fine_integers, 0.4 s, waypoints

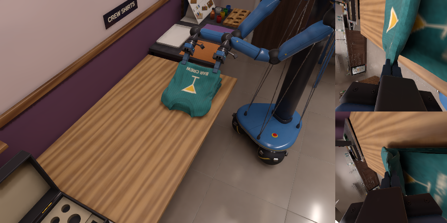R 755 -222 181, 62 47 -63, -50 -38 -78, 7. L 623 -48 180, 62 47 -63, -50 -38 -78, 8. Base. Camera 1427 1041 1144, -28 -65 -70, -91 42 -3
75493,-22168,18099,-20598,10170,-4880,704,62314,-4750,17959,-20615,10229,-4839,759,0,0,0

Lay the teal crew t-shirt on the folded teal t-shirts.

69584,-26664,11645,-21383,10575,-4487,396,56317,-9273,11443,-21372,10577,-4474,511,-12,-8,-1
